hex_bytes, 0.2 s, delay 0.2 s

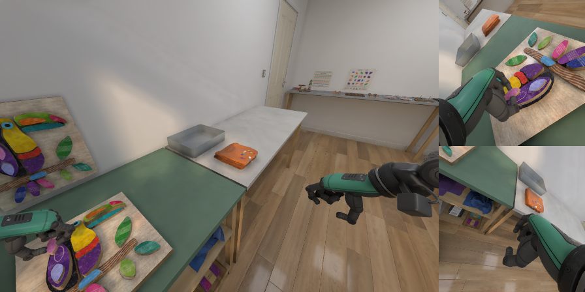R 283 340 258, 0 100 0, -61 0 79, 23, tips 17 21 107, 16 73 107, 6 43 74, -10 41 66, -21 39 59. L -440 421 210, 0 100 -1, -72 -1 -69, 6, tips 18 -32 106, 18 -61 108, 7 -44 64, -10 -42 57, -22 -41 52. Base. Camera 1289, 0 48 88, 100 1 0

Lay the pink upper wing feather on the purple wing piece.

800800800800800800C2680080080080080080080080080080080080080080080080A801888800800800FFF7F17FC7F6800800800800800800800800800800800800800800800
